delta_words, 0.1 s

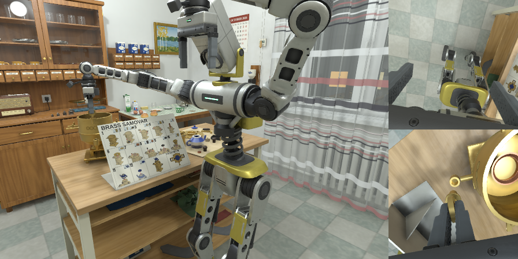R -519 216 1143, 0 100 -1, -35 1 94, 8. L 7 -4 654, 0 100 0, -63 0 78, 110. Base. Camera 524, 0 27 96, 100 1 0

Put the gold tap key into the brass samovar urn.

R down 6 close 8 L right 0 B500500500
